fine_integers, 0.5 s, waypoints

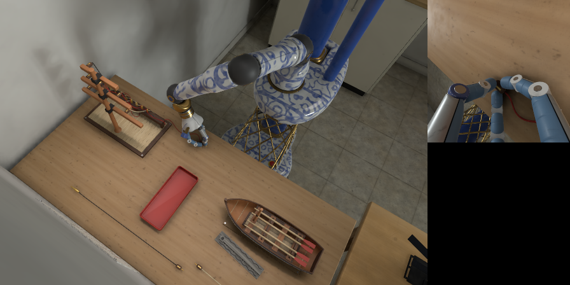R 450 -160 15, 9 56 -82, -11 -81 -57, 11, tips 0 -13 147, 13 4 145, -13 4 145. Base. Camera 964 157 1152, -42 -22 -88, -55 84 6
44986,-16006,1466,-25297,1810,-658,1118,0,-1281,14685,1327,415,14499,-1338,433,14475,0,0,0

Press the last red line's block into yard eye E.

44995,-15960,2129,-25301,1823,-633,0,0,-654,14310,287,231,14094,-289,256,14066,-69,-5,-1
